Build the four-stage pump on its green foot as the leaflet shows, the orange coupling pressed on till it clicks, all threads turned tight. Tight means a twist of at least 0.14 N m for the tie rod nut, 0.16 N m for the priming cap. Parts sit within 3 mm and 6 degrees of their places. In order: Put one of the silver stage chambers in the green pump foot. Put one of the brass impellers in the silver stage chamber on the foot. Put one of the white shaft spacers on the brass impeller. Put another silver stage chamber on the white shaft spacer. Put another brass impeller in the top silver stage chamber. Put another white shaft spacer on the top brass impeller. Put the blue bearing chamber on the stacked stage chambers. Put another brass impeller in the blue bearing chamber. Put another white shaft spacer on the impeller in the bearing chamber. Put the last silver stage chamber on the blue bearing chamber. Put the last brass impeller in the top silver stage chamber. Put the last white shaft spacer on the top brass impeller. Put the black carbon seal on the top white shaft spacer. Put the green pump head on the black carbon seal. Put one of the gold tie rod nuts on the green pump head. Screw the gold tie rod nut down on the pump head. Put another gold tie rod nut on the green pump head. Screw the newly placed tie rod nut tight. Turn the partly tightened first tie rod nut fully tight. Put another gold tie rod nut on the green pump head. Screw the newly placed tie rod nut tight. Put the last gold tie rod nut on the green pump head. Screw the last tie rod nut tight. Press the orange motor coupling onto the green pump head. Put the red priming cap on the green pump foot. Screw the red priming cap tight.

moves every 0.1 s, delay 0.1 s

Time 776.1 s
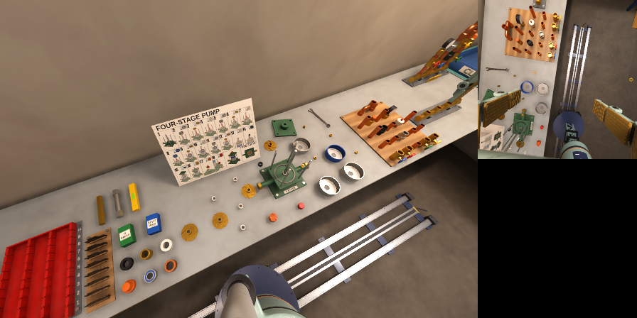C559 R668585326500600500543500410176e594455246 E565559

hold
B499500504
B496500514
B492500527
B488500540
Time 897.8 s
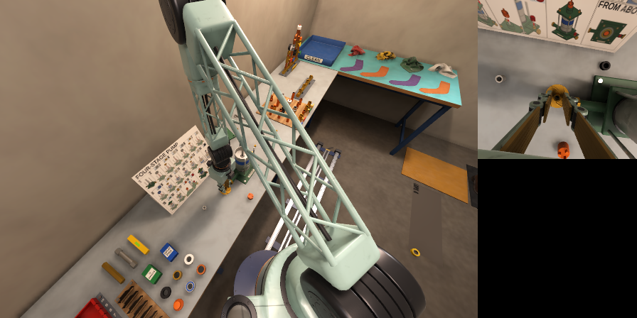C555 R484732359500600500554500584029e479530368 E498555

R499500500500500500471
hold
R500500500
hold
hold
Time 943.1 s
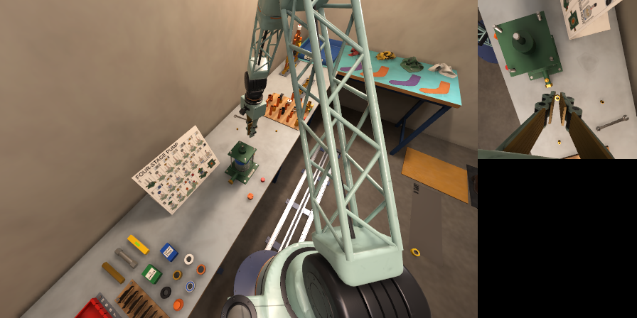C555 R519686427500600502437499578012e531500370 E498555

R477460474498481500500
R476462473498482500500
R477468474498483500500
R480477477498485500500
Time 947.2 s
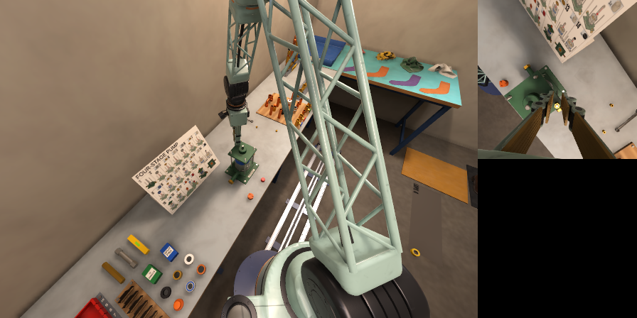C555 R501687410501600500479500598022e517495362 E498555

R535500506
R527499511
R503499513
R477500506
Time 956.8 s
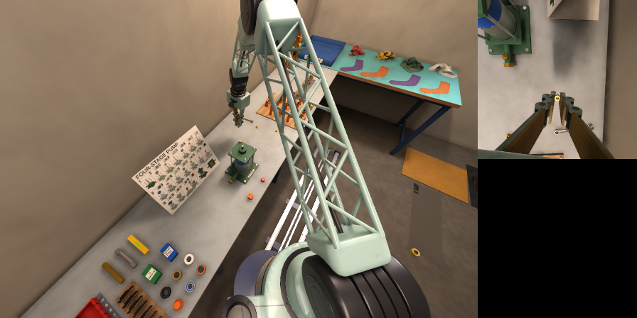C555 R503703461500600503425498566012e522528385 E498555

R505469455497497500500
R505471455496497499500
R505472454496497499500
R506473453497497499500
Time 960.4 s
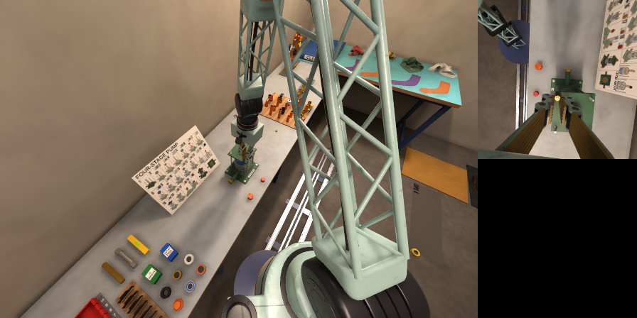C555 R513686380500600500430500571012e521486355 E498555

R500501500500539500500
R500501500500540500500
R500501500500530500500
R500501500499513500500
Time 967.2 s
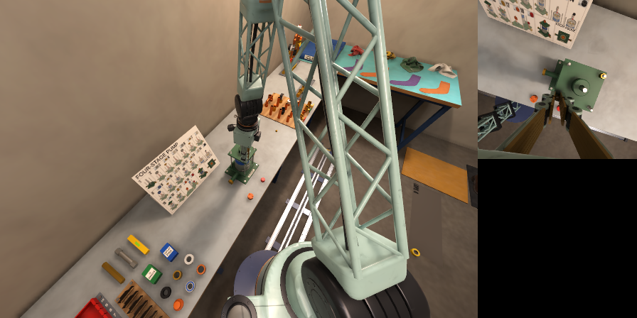C555 R513686379500600500537500593012e520487355 E498555

R500500500500503500500
R500500500500517500500
R500500500500533500500
R500500500500540500500
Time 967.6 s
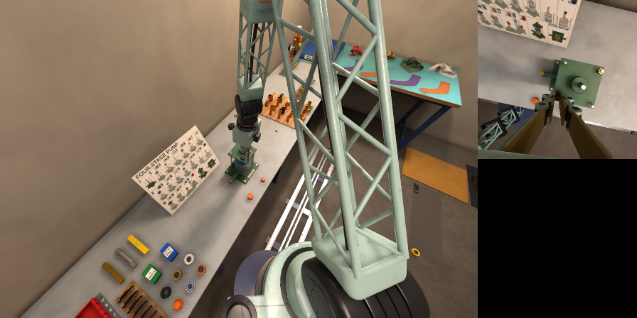C555 R513687379500600500560500580012e520487355 E498555

R500500500500541500500
R500500500500541500500
R500500500500541500500
R500500500500542500500
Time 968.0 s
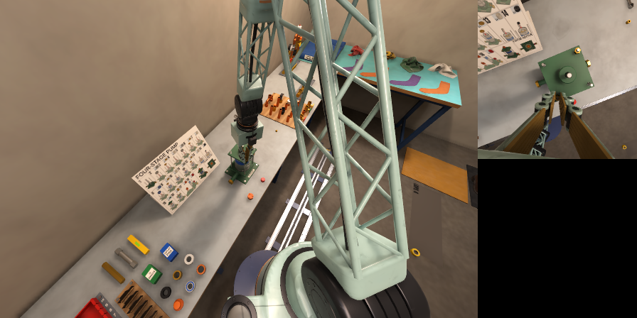C555 R513687379500600500595500531012e520487355 E498555

R500500500500533500500
R500500500500516500500
hold
hold
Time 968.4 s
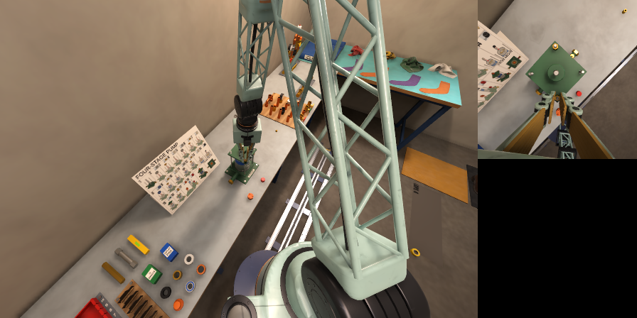C555 R513687379500600500600500503012e520487355 E498555

R500500500500502500510
hold
hold
hold
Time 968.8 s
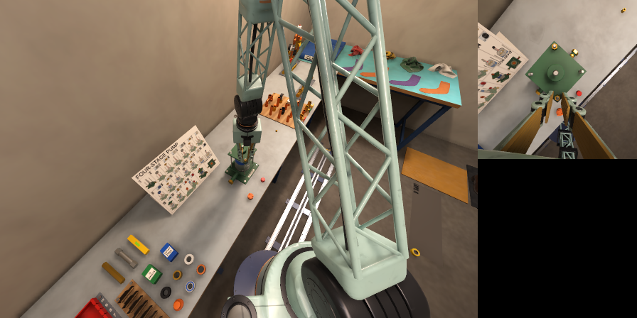C555 R513687379500600500600500502023e520487355 E498555

R500499500
R500493500
R500485501
R499474505500497500500
R498466512500495500500
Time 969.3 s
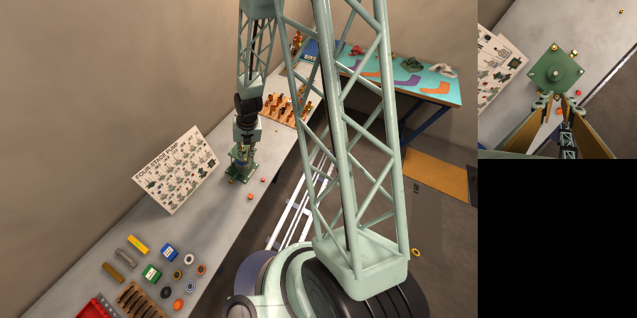C555 R512680380500600501600500503023e522481350 E498555

R495469526499493500500
R492478541499492500500
R489493550499492500500
R489505551500491500500
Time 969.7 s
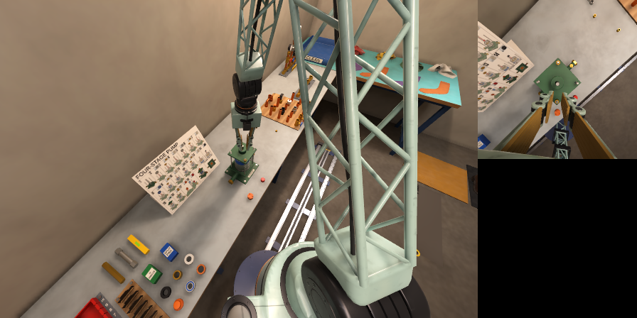C555 R510670393500600500599500513023e524479348 E498555

R491520545501491500500
R492530537502493500500
R495531522502494501500
R498526510502496501500
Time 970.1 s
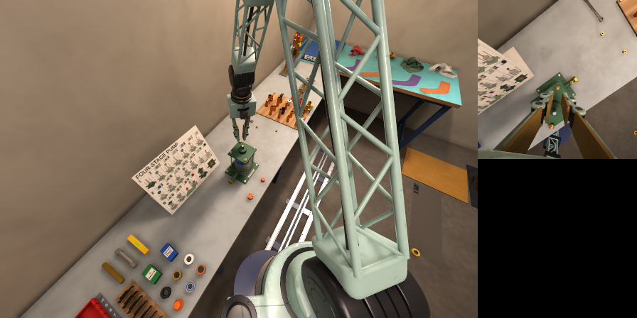C555 R506679410501600498597500525023e521491360 E498555

R500519503
R499513500
R499506500
hold
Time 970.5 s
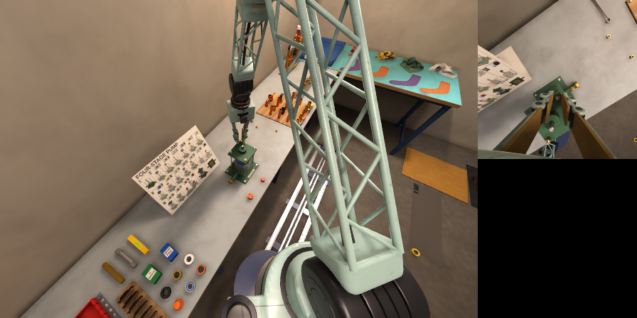C555 R506686412500600499596500527023e520495363 E498555

hold
R500500500501500500477
R501500500500502500500
R501500500500517500500
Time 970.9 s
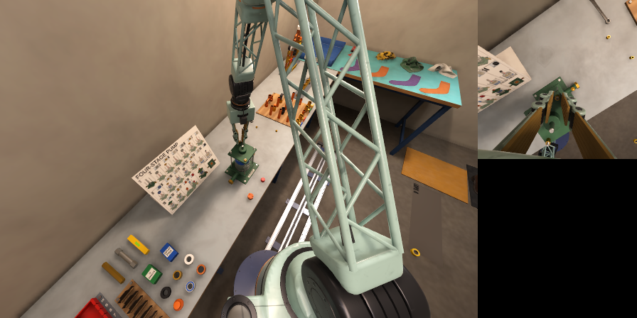C555 R506686412500600500597500526021e520495363 E498555

R500501501500533500500
R500501501500540500500
R500500500500541500500
R500500500500541500500
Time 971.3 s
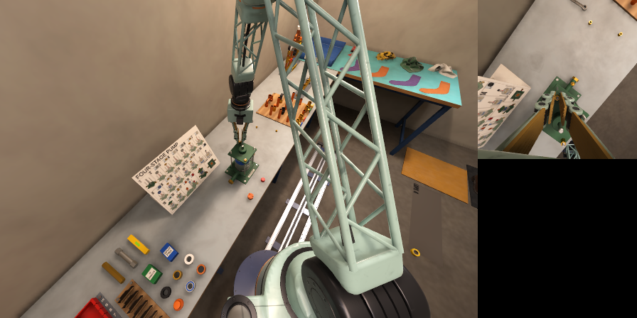C555 R506686412500600500598500479012e520495363 E498555

R500500501500541500500
R501500501500541500500
R501500501500542500500
R500500500500542500500
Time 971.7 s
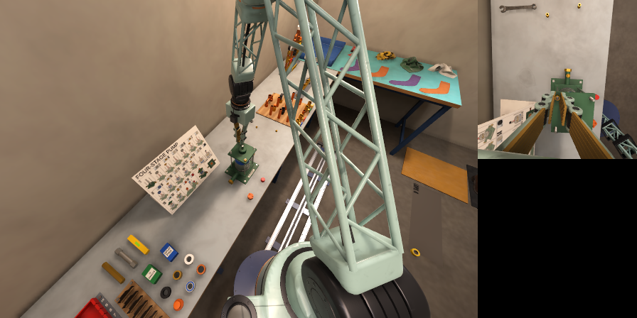C555 R506686412500600500568500427013e521495363 E498555

R500500499500541500500
R500500500500541500500
R500500500500532500500
R499500500500514500500
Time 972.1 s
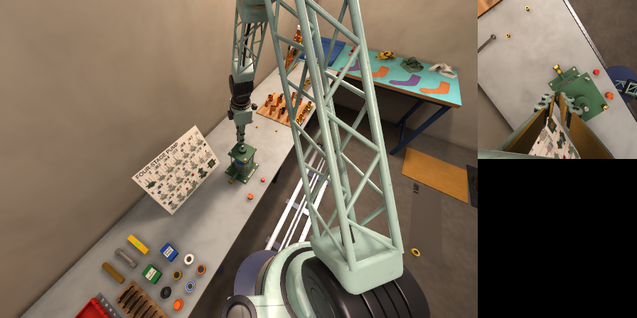C555 R506686412500600500513500401012e520495363 E498555

hold
hold
R500500500500517500500
R500500500500534500500
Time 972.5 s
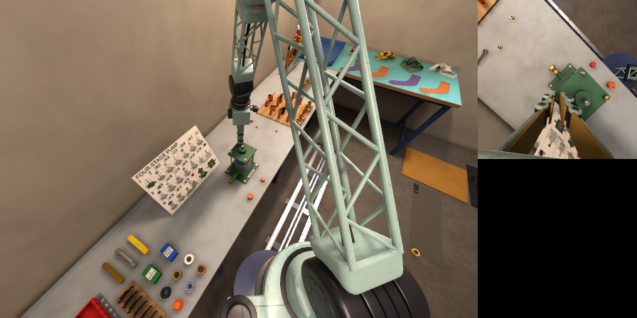C555 R506686412500600500504500400012e520495363 E498555

R500500500500540500500
R500500500501541500500
R500500501500540500500
R500500501500527500500
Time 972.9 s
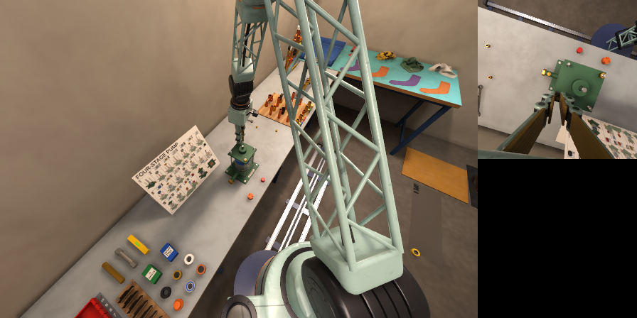C555 R506686412500600501447501415013e520495363 E498555

hold
R500500500501502500500
hold
R500500501500500500510
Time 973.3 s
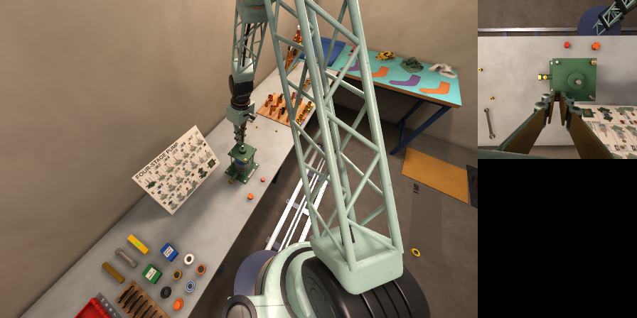C555 R506686412500600500434500425013e520495363 E498555

R500500501500500500509
hold
hold
hold
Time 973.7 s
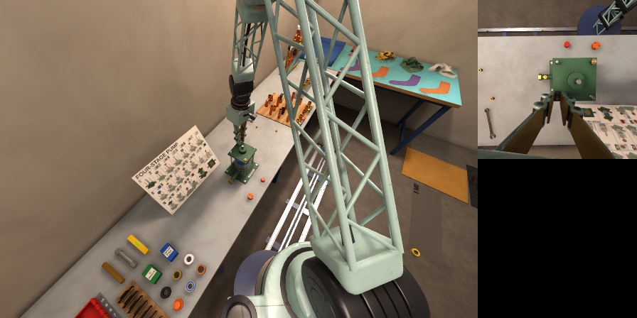C555 R506686412500600500434500425022e521495363 E498555

R500495500
R500488500500499500500
R504482503500495500500
R508480507500489500507
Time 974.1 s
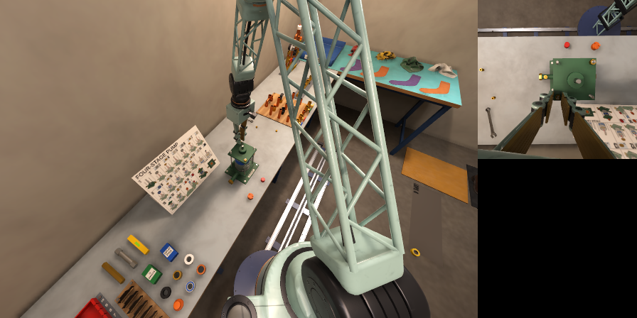C555 R506683412500600500435500424022e522492361 E498555

R518486517500481500500
R528494528500475500500
R535504534499471500500
R537509537500469500500
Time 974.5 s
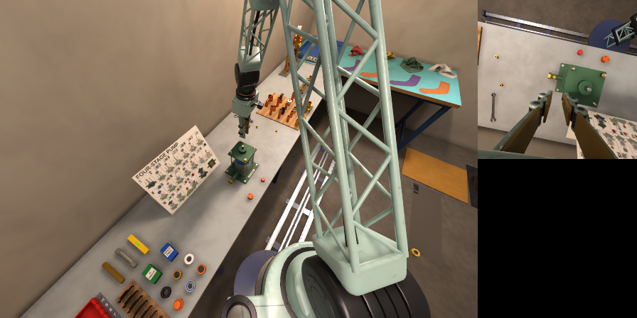C555 R515678421500600500462500408029e530493364 E498555

R537513536501469499500
R537515536501469499500
R536518536501468499500
R536519535502468500500
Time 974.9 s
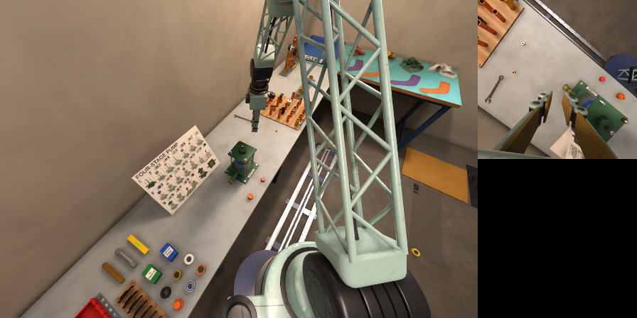C555 R533685439499600498515498401029e541503374 E498555

R535520534502469500500
R535521534502469499500
R535523535503468499500
R535524534503468499500
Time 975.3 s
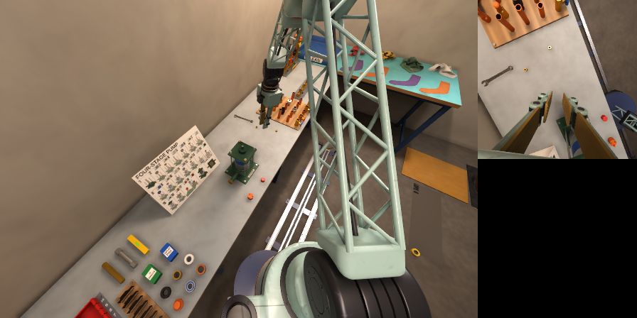C555 R546692452499600498555499416029e552516383 E498555

R534525533502468499500
R533527533502469499500
R532529532502469499500
R532530531503468500500
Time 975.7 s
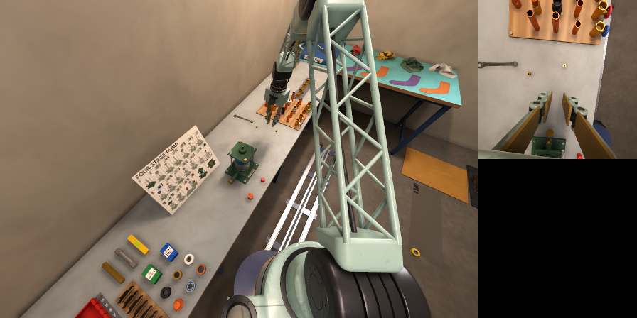C555 R561703467499600498587499451029e561533391 E498555

R528533529503469500500
R525535525503471499500
R517531517503477499500
R509525509503485499500
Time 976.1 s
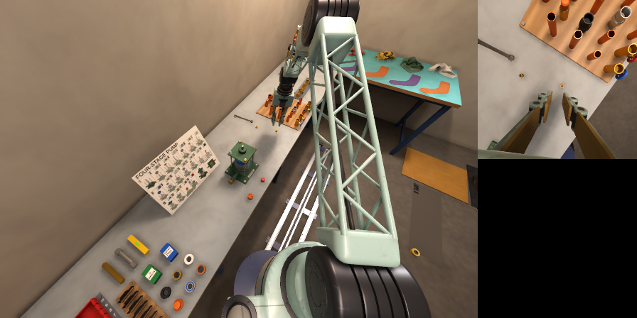C555 R573717479499600498600501495029e568551397 E498555

R503518504503493499500
R500514501502498499500
R499507500
hold
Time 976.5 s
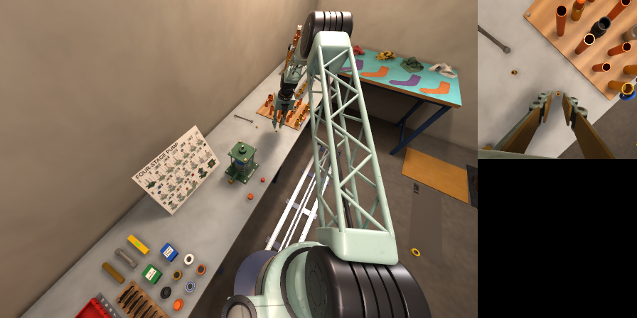C555 R575724480500600499600500505029e569555399 E498555

hold
hold
R501506500
R501511501500499500500
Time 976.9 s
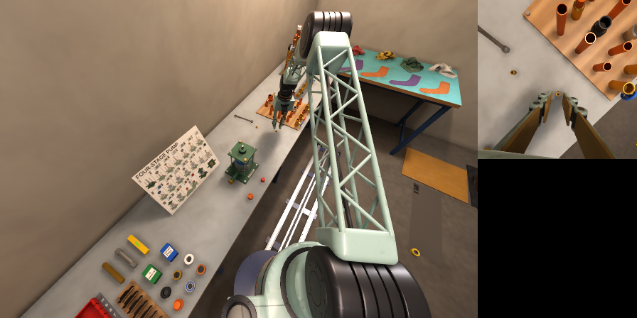C555 R574725480500600500600500505029e568555399 E498555

R501516501
R501517500
R501516500
R500512500
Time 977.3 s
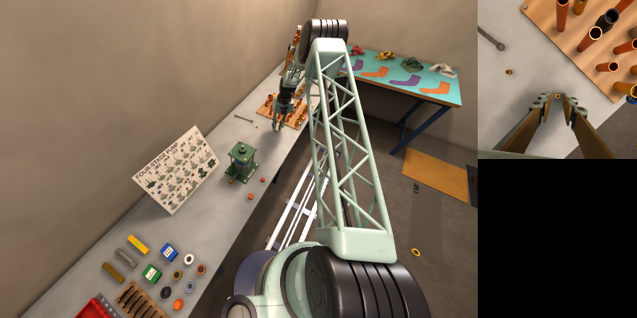C555 R575732480500600500600500506029e569561400 E498555

R500506500
R500501500
hold
R500500500500500500471
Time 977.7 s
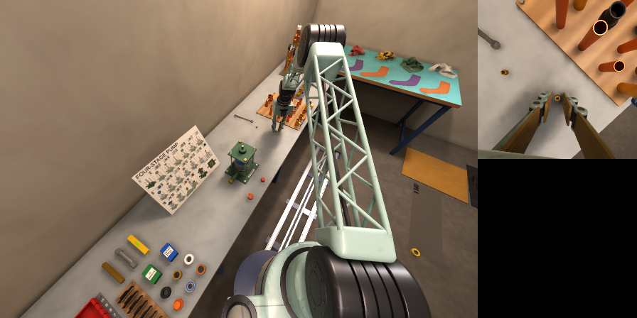C555 R575734480500600500600500506029e569562401 E498555

hold
hold
hold
hold
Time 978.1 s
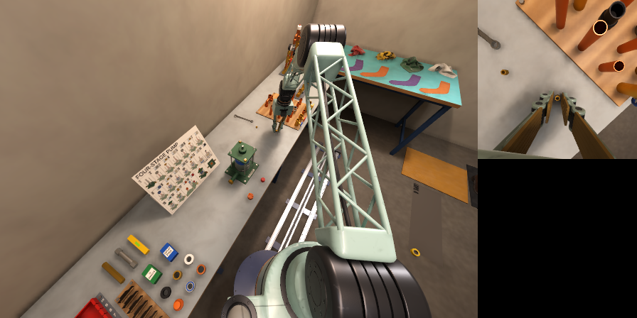C555 R575734480500600500600500506012e569563401 E498555

hold
hold
hold
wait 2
R500493500500499500500
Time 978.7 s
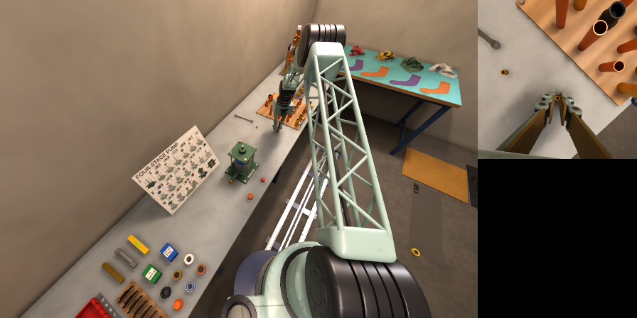C555 R575734480500600500600500506012e569563401 E498555

R499484499500497500500
R496471494500488500500
R492464487500477500500
R488458479499471500500
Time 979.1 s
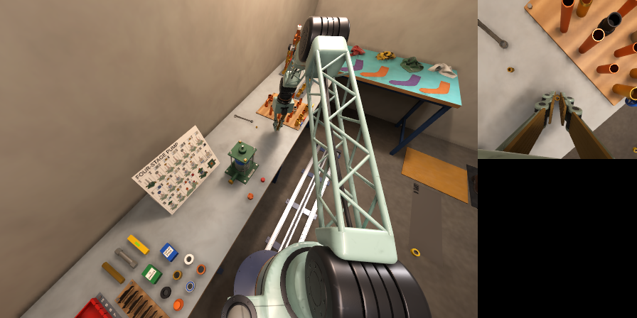C555 R574725479500600501598500519012e568550397 E498555

R484457473498468500500
R480460469498467500500
R478462465497467500500
R478464464497467500500
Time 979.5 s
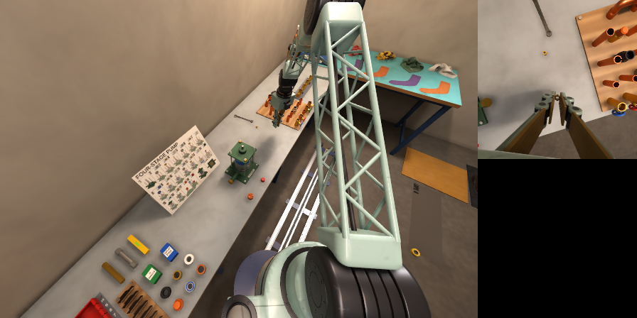C555 R566707467500600503578498563012e562528389 E498555

R478465463497467500500
R477467462497467500500
R475469461497467500500
R475470460497467500500
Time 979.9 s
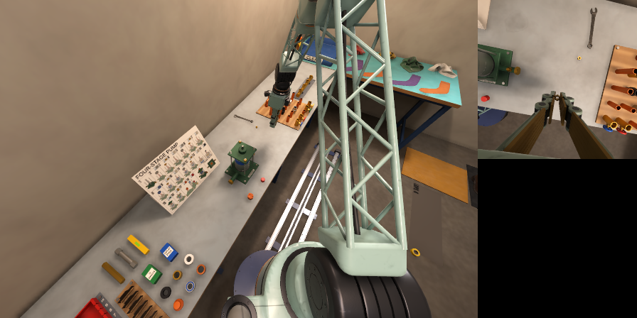C555 R557692450500600503538498593012e556509379 E498555

R475471460497467500500
R475472460497467500500
R474473459497466500500
R474475458497467500500
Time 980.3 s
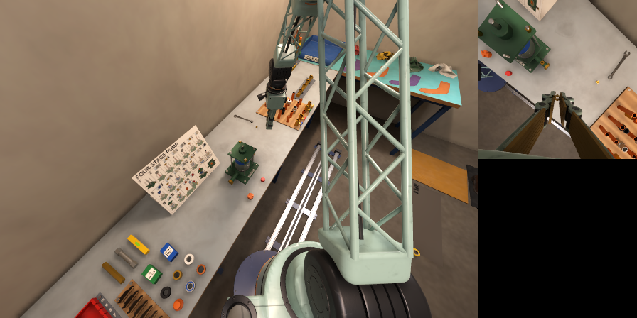C555 R546679433500600502488498599012e548493366 E498555

R474476457498467500500
R474479457498467500500
R473481457497467500500
R474487459497469500500
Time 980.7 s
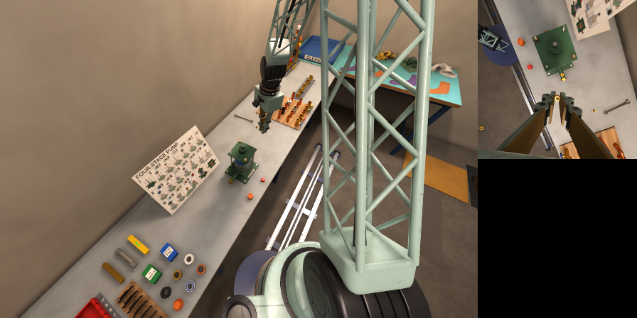C555 R535669414501600503441498581012e541480353 E498555

R476495462497472501500
R483506473497479501500
R491513486498486501500
R497515496
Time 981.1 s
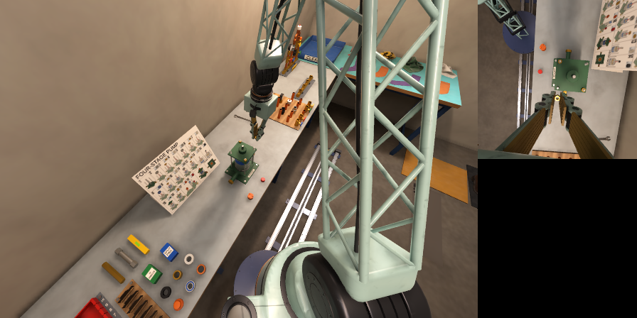C555 R526668400501600501416500554012e535478350 E498555

R499512499499498501500
R500507500
hold
hold
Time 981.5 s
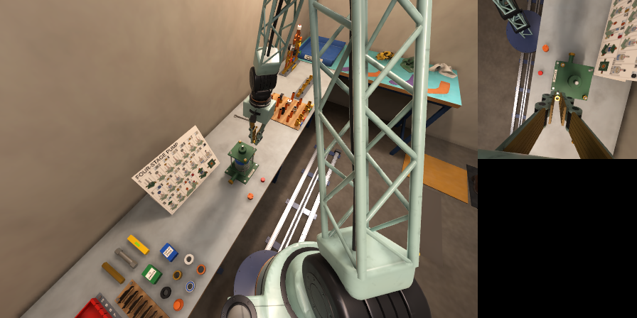C555 R526673399500600500414500551012e535480352 E498555

hold
R499506500
R499512500
R499518501
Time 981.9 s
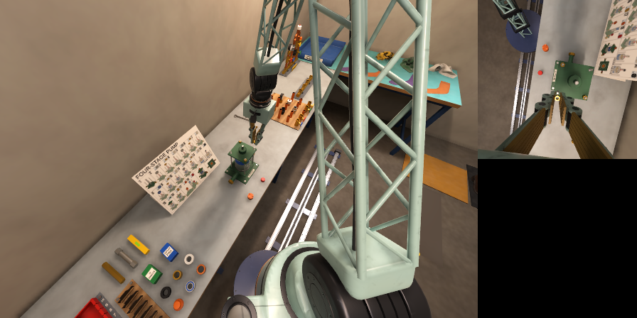C555 R525674399500600500414500551012e535482354 E498555

R500520500
R500517501
R500511500
R500508500
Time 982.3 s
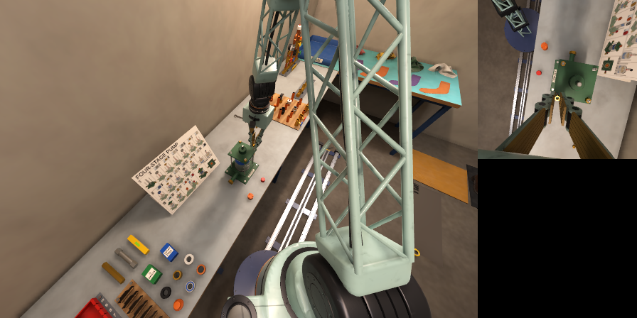C555 R525682399500600500414500551012e534487359 E498555

R500508500
R500508500
R500507499500503500500
R500504500500517500500
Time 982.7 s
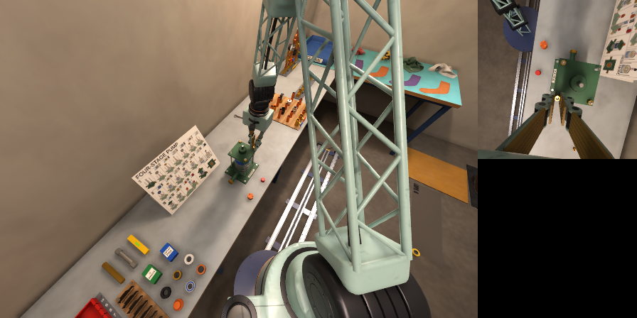C555 R525685399500600500414500551012e533490361 E498555

R500502500500532500500
R500500500500539500500
R500500500500539500500
R500500500500539500500
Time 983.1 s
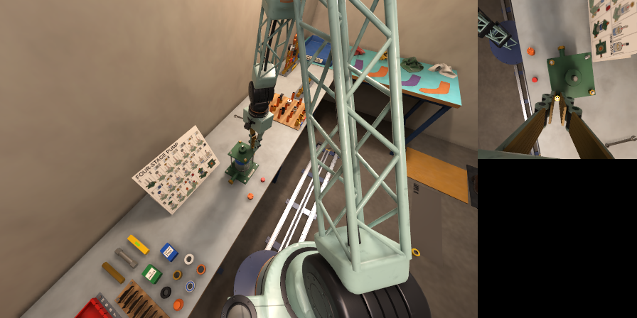C555 R525686399500600500448500585012e533490361 E498555

R500500500500529500500
hold
R500500500500502500500
hold
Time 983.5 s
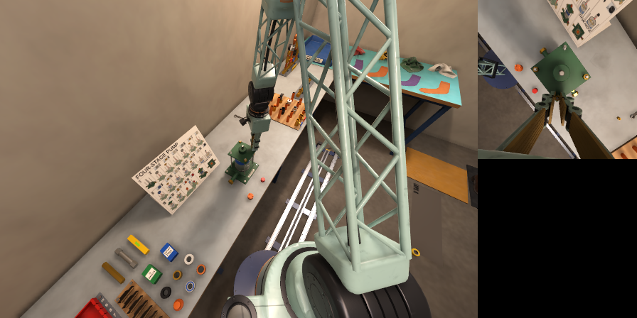C555 R525686399500600500478500598012e533490362 E498555

R500500500500500500510
hold
hold
hold
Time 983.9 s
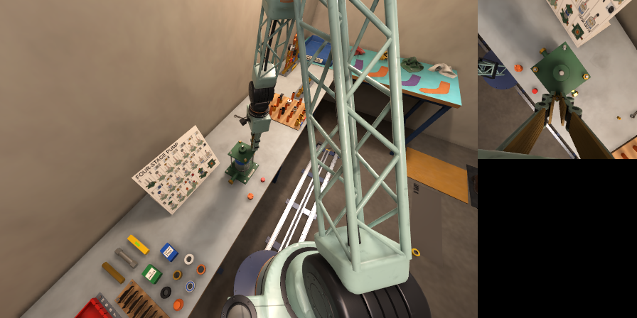C555 R525686399500600500479500598018e533490362 E498555

hold
R494501499
R485502497
R485502494
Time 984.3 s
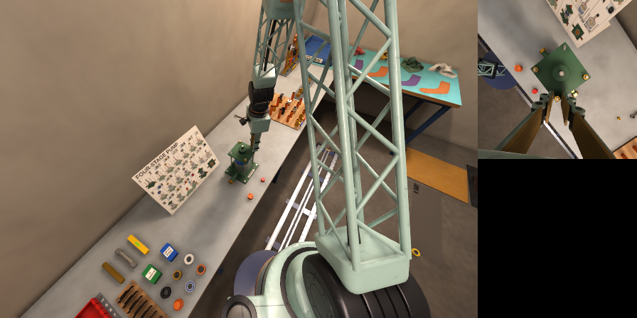C555 R523686399500600500479500598022e531490361 E498555

R494500492
R512499495
R531500502
R533500508
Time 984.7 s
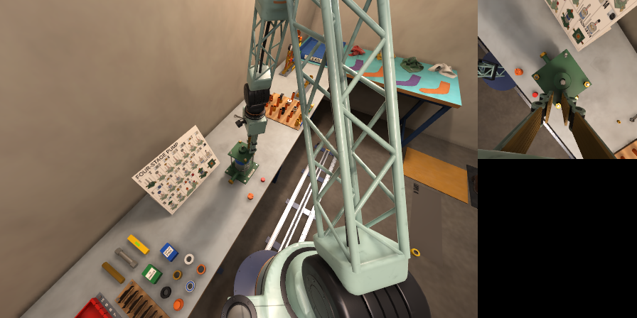C555 R526686398500600501478499598023e534489361 E498555

R516500513
R489500510
R468500501
R469500492
